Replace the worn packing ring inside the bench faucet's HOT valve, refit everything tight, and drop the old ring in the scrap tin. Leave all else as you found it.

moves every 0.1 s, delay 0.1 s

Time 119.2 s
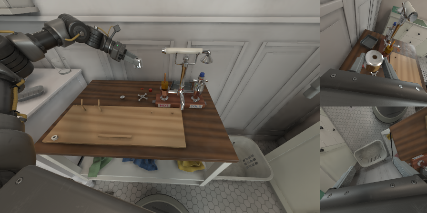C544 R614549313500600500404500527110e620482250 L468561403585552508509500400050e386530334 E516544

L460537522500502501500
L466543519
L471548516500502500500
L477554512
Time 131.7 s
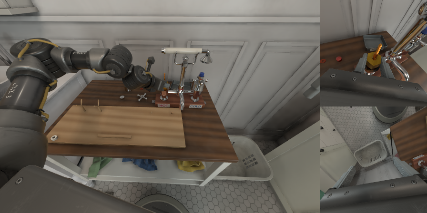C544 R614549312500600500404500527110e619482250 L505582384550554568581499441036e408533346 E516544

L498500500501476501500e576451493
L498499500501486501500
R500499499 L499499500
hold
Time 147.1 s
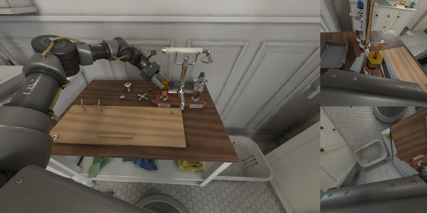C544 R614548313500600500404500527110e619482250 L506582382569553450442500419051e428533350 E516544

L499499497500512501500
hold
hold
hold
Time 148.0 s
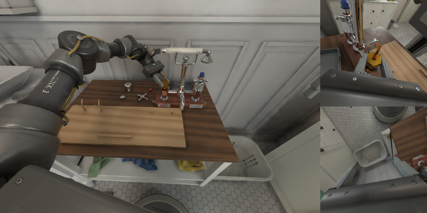C544 R614548313500600500404500527110e619482250 L506582381563553444434500425036e431532350 E516544

L500501504500456501500
L500500504500451501500e423520479
L499499504500448501500e440512478
L499499504500448501500
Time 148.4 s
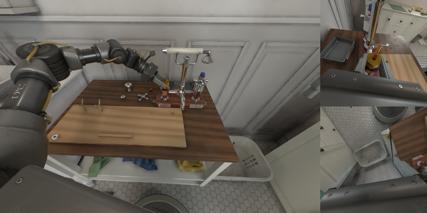C544 R614548313500600500404500527110e620482250 L507582382584553492490500400036e398540343 E516544

L498499504500447501500
L498499503499446501500
L498498503499447501500
L498498502500455500500
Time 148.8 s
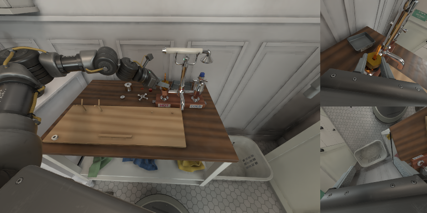C544 R614548313500600500404500527110e620482250 L506581384573553543550500414036e395538341 E516544

L497498501500462500500
R499500500 L498497500500468500500
L498497500501472500500e582453498
L498496500501479500500e567459491
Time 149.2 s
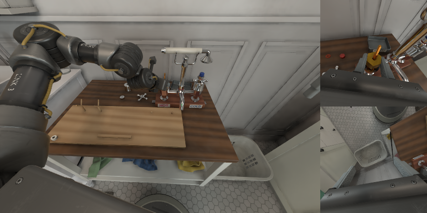C544 R614549313500600500404500527110e619482250 L505581384537554576590500456036e427519345 E516544

R499499499 L498496499501488500500
L499496499
R499498499
hold
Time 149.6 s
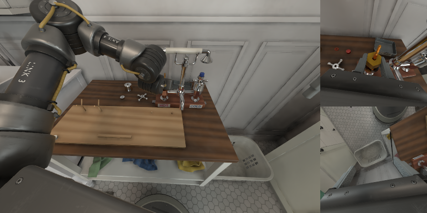C544 R614549313500600500404500527110e619482250 L504582384525554580595500470036e436514344 E516544

L499499499500500500500
hold
R499500499
hold
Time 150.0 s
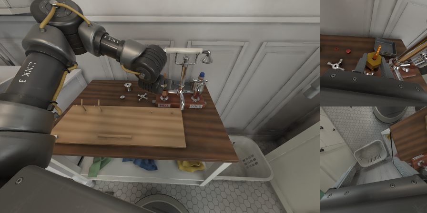C544 R614549313500600500404500527110e619482250 L505582384525554580595500470036e437514344 E516544

L500500500
hold
hold
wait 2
L500500500500500500515
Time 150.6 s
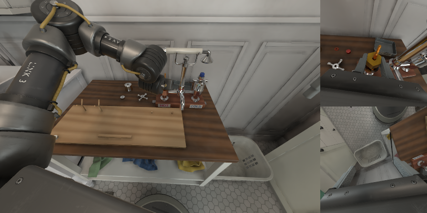C544 R614549313500600500404500527110e620482250 L505582384525554580595500470036e437514344 E516544

hold
hold
hold
L500499499501505500500e487500500
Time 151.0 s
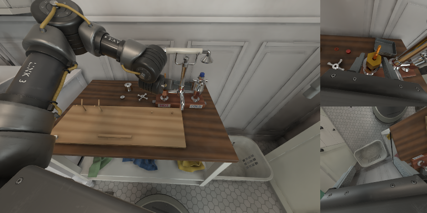C544 R614549313500600500404500527110e619482250 L505582384525554580595500470051e437514344 E516544

L500498499501513500500
L500498499500522500500e435520502
L500499499499529500500
L500499498500533499500
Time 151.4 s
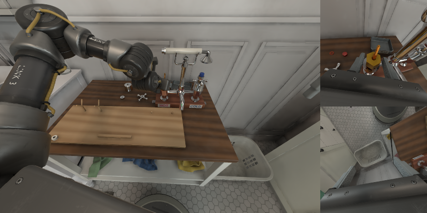C544 R614549313500600500404499527110e619482250 L505581384540554574588500452051e425517345 E516544

L501499498500539499500
L503499498500545499500
L503498498501550499500e459529488
L501499497501553498500
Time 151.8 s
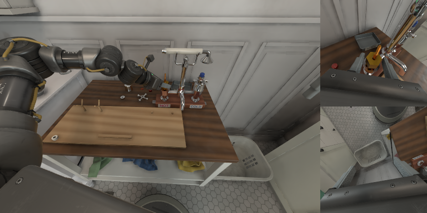C544 R614549313500600500404500527110e620482250 L506582383574555538546500411051e395535340 E516544

L500499497500554498500
L500500496499554499500
L500501496499553500500
L500501496500551499500
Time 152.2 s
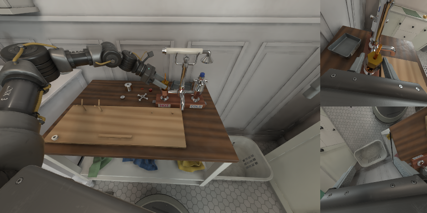C544 R614549312500600500404500527110e620482250 L506582382583554487485500401051e399537343 E516544

L500499496500546499500
L500499496500536500500
L500498497500525501470
L499499498500513501500
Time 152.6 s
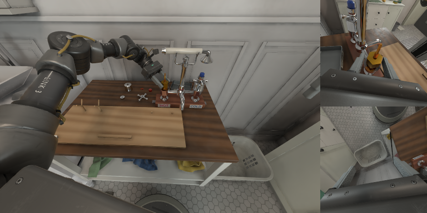C544 R614549312500600500404500527110e619482250 L505582381563553443433500426051e432532350 E516544

hold
hold
hold
hold
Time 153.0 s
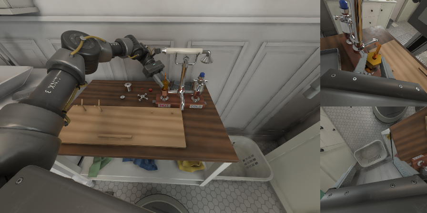C544 R614549313500600500404500527110e620482250 L505582381560553441430500429036e435532350 E516544

L500501500500497500500
L501501500499489500500
L501501501499478500500
L502502502500466500500
L502502502500457500500e418518484
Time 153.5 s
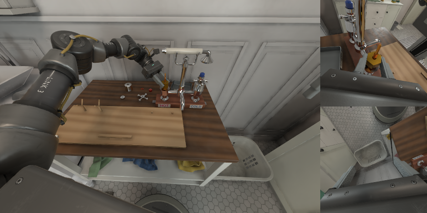C544 R614549313500600500404500527110e620482250 L506582381568553449440500420036e426532350 E516544

L501502503500451501500
L500501504500449500500
R503502501 L501501504500449500500
L500501504500449501500e483496491
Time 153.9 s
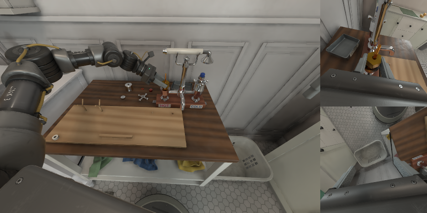C544 R614549313500600500404500527110e620482250 L507582383585553506507500400036e394540341 E516544

R502501502 L500502504499447501500e510483502
L499502503499448501500e537474512
L499502503499454500500
R500501501 L499502502500461500500
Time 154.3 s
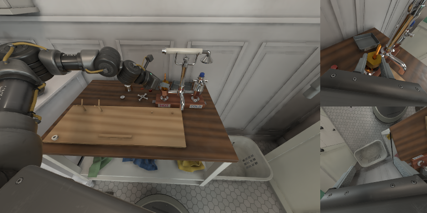C544 R614549313500600500404500527110e620482250 L505582384565553554563500423036e398535342 E516544

L499501501500467500500
L499501501500472500500e584455499
L499500501500478500515e570461492
L499500501
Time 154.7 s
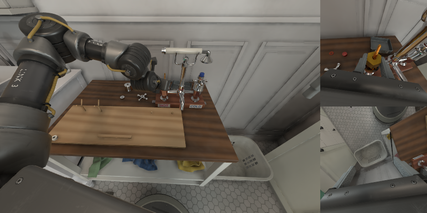C544 R614549313500600500404500527110e619482250 L504581384534553577591500460036e426519345 E516544

L500500501
R499499500
hold
hold
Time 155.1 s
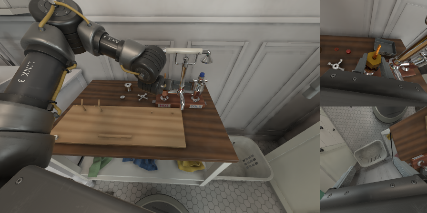C544 R614549313500600500404500527110e620482250 L505582384526553580595500469036e437513344 E516544

hold
hold
L500500500500503500500
L500501499500511500500
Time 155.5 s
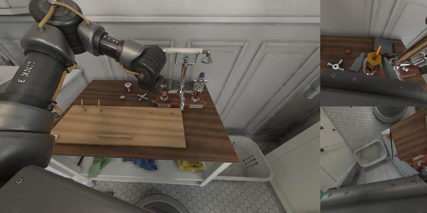C544 R614549312500600500404500527110e620482250 L505582384526553580595500469051e436513344 E516544

L501501499500519500500
L500501499500527500500e422535501
L500500499500532500500
L501499499500538499500
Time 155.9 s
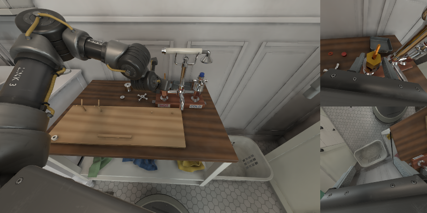C544 R614549312500600500404500527110e620482250 L505582384546554571584500446051e411525344 E516544

L503498498500544499500
L502497498500549498500e456531487
L502498497501553498500
L501498496501554498500
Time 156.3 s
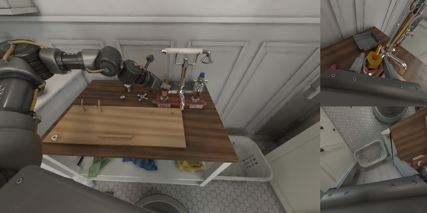C544 R614549312500600500404500527110e620482250 L506582383573555541549500413051e395536341 E516544

L501500496500554499500
L500499496500554500500
L500500496499552500500
L500498496499547499500
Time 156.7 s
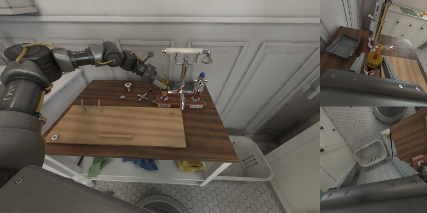C544 R614549312500600500404500527110e620482250 L506582382583554483480500402051e403537345 E516544

L499498496499538500500
L499498497500528500470
L499499498500516501500
hold
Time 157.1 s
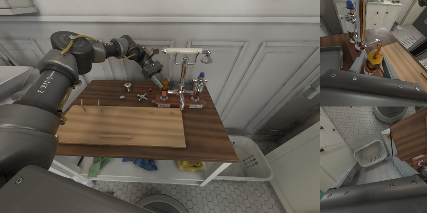C544 R614549312500600500404500527110e619482250 L505582381564553444434500425051e431532350 E516544

L499501499500501500500
hold
hold
L500500500500498500500
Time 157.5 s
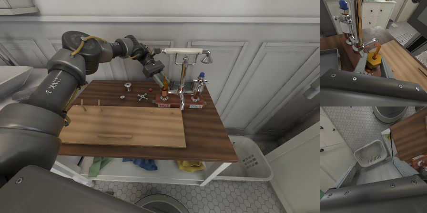C544 R614549312500600500404500527110e620482250 L505582381560553440429500429036e435532350 E516544

L501500501500490500500
L501501501500480500500
L502501502500468500500
L501501503500459501500e417515485
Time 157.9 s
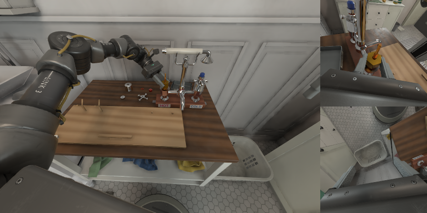C544 R614549313500600500404500527110e620482250 L506582381570553451443500418036e427532350 E516544

L501500503500452501500
L500499504500449501500
L500499504500448501500
L500498504500448501500
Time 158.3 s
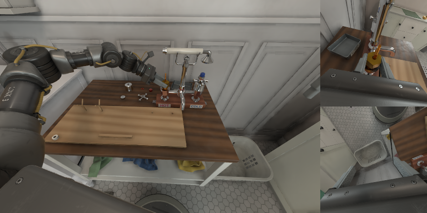C544 R614548313500600500404500527110e620482250 L507581383585553502503500400036e399539343 E516544

L499498504500447501500e504484499
L499499503499447501500e532473510
L499498502500453501500
R500500501 L499498502500461500500
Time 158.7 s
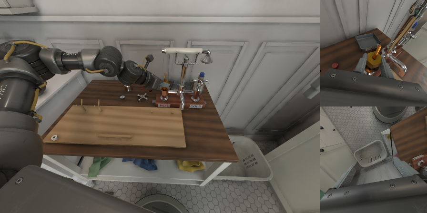C544 R614549312500600500404500527110e619482250 L505581383558554561573500431036e402532343 E516544

L499497501500467500500
L499496501501471500500e583453500
L499496501501476500500e575456492
L499495501501485500500e548470491
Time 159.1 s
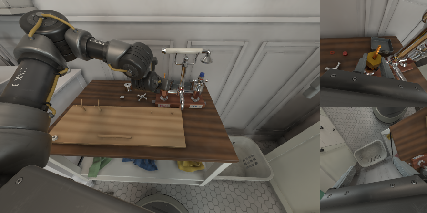C544 R614549313500600500404500527110e619482250 L504581384530554579593500464036e431515344 E516544

hold
R499500499
hold
L500499499500500500500
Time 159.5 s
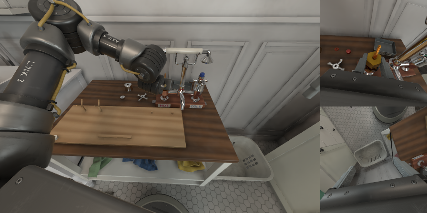C544 R614549312500600500404500527110e620482250 L505581384526554580595500469036e437513343 E516544

hold
hold
hold
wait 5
L500500500500500500515
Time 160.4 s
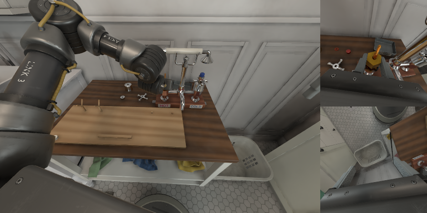C544 R614549313500600500404500527110e620482250 L505582384526554580595500469036e437513343 E516544

hold
hold
L500500499
L500500500500502500500
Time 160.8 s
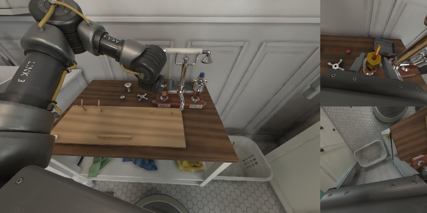C544 R614549313500600500404500527110e620482250 L505581384526554580595500469051e437513344 E516544

L500498500501510500500
L500498500500519500500
L500499500500527500500
L500500499500532500500
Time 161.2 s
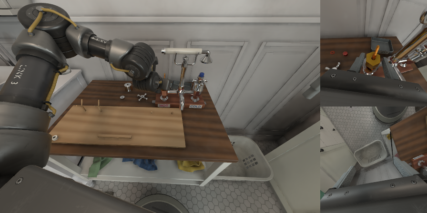C544 R614549313500600500404500527110e620482250 L505581384541554573587500451051e419520345 E516544

L501500499500537499500
L502499498500543499500e434540485
L502498498500549499500
L502498497501553498500
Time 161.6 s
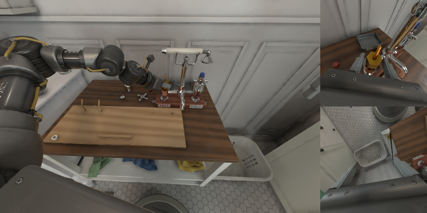C544 R614549313500600500404500527110e620482250 L506581383569555548557500418051e399533342 E516544

L501499496500554498500
L500501496500553499500
L500501496500553499500
L500501496499551499500
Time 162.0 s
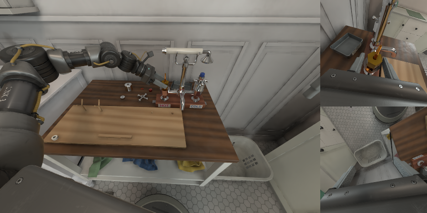C544 R614549313500600500404500527110e620482250 L506582382584554492491500400051e397538342 E516544

L500500496499548499500
L500498496500539500500
L499498497500530500470
L499498498500517501500
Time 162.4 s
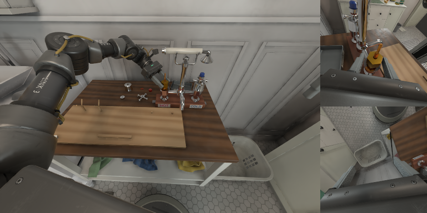C544 R614549313500600500404500527110e619482250 L505581381564553444434500425051e431532350 E516544

hold
hold
hold
hold
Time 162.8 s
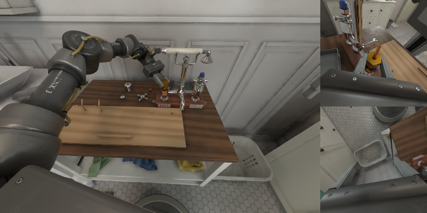C544 R614549313500600500404500527110e620482250 L505581381560553440429500429036e436532350 E516544

L500500500500498500500
L500500500500491500500
L501501501500482500500
L502501502500469500500
L502501502500459500500e418517486
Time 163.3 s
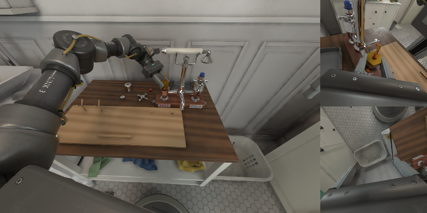C544 R614549313500600500404500527110e620482250 L506581381569553450441500419036e421533349 E516544

L501500503500452500500
L500499503500450501500
L500499504500449501500
L500498504500448501500
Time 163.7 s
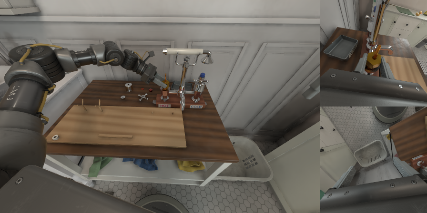C544 R614549313500600500404500527110e620483250 L507582382584553494493500400036e399539343 E516544

L500499504500447501500e503486499
L499499503499447501500e529474509
L499498502500453501500
L499498502500461500500
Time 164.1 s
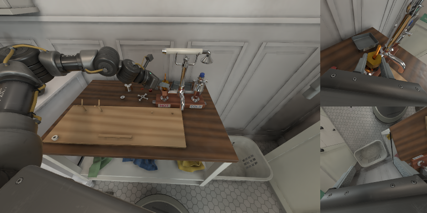C544 R614549313500600500404500527110e620482250 L505581383563554556567500425036e402533343 E516544

R499499500 L499497501500466500500
L499497501501470500500e583454502
L499496501501475500500e576455493
L499495501501485500500e549469491
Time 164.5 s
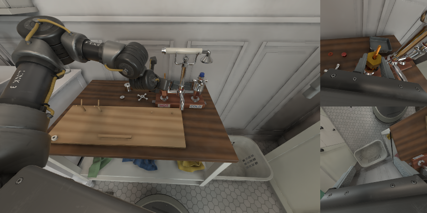C544 R614549313500600500404500527110e619482250 L504581384533554578592500461036e431516345 E516544

hold
R499500499 L500495500
hold
hold
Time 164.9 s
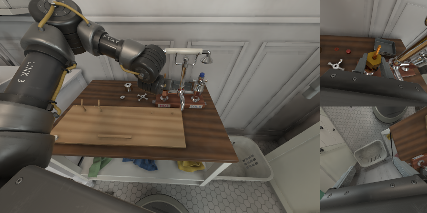C544 R614549312500600500404500527110e620482250 L505581384526554580595500469036e437513343 E516544

L500499499500500500500
R500499499
hold
hold
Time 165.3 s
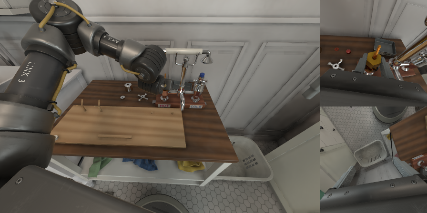C544 R614549313500600500404500527110e620482250 L505582384526554580595500469036e437514344 E516544

hold
hold
hold
hold
L500500500500500500515
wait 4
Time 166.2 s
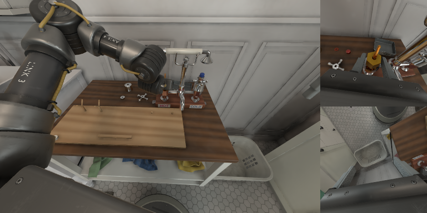C544 R614549313500600500404500527110e620482250 L505581384526554580595500469051e436514344 E516544

hold
L500499499500502500500
L500498500501509500500e475502500
L501498500500518500500
L500499500500526500500
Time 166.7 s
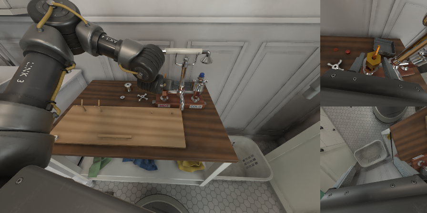C544 R614549313500600500404499527110e619482250 L505581384531553579593500463051e428515344 E516544

L500500499500532500500
L500500499500536499500
L502499498500543499500e432542486
L503498497500549499500
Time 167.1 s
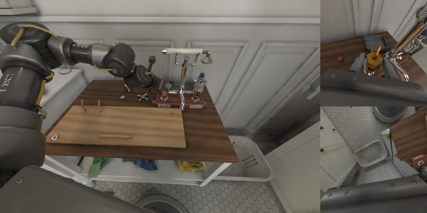C544 R614549313500600500404500527110e620483250 L505582384556555563575500433051e406528343 E516544

L503497497501553498500
L501498497501554498500
L500500496500553498500
L500501496499553499500
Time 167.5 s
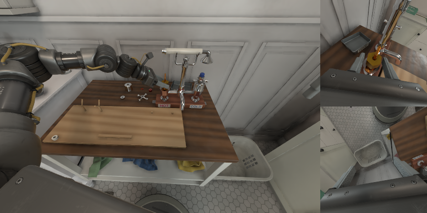C544 R614549313500600500404500527110e620482250 L506581383583554516519500402051e394537340 E516544

L500501496499552500500
L500499496500549500500
L500498496500540500500
L500498497500530500470
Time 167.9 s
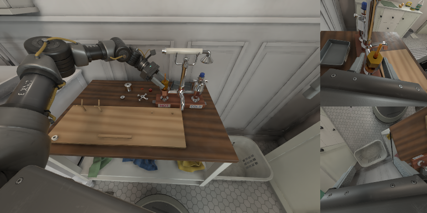C544 R614549313500600500404500527110e620482250 L506582382574553460453500412051e416533348 E516544

L499499498500518500500
hold
hold
hold
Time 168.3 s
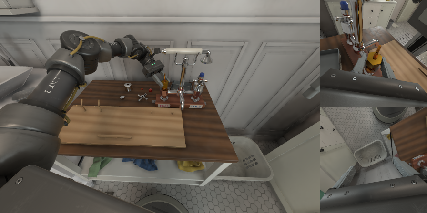C544 R614549313500600500404500527110e619482250 L505581381560553440430500429036e434532350 E516544

hold
L500500500500499500500
L501501500500492500500
L501501501500483500500
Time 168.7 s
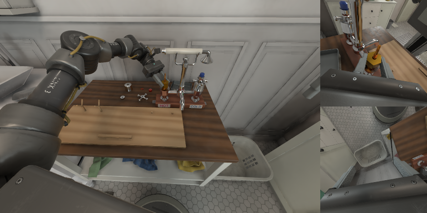C544 R614549313500600500404500527110e620482250 L505581381561553441430500428036e434532350 E516544

L502501501500470500500
L502501502500460501500e419512486
L501500503500453501500
L501499503500450501500
